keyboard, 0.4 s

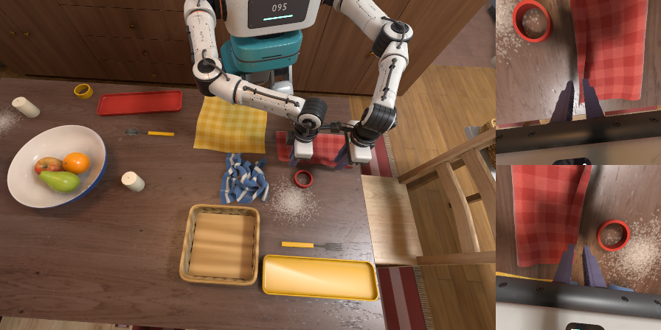R 171 721 362, 0 100 0, -6 0 -100, 18. L 332 722 349, -1 100 0, 6 0 100, 18. Base. Camera 754, 2 90 43, 100 -2 0

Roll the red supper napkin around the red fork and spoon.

R> d1 r22 s2 z4 L> r21 s3 z3
